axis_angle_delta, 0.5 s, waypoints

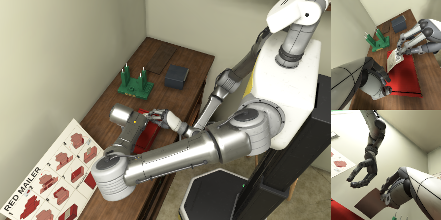R 505 20 968, 95 1 -30, 30 1 95, 0, tips 17 43 133, 26 54 134, 4 54 134, -11 46 60. L 560 125 959, -10 16 -98, -50 84 19, 10, tips 16 -38 134, 25 -64 136, 7 -63 136, -11 -65 131. Base. Camera 152 711 2014, 23 -57 -79, -92 -40 2

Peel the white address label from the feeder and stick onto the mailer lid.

right position: -0.1 0.0 -0.8; rotation: 0.00 0.03 -1.00 4.6; thumb: -0.9 2.6 -1.3; index: -0.6 -1.5 -0.8; middle: 0.1 -0.9 -0.5; ring: 0.0 -0.1 0.0
left position: 0.0 -0.1 0.0; rotation: 0.89 -0.43 0.14 0.1; gripper: 1.0; thumb: 0.0 0.0 0.0; index: 0.0 0.0 0.0
base: 0.0 0.0 0.0
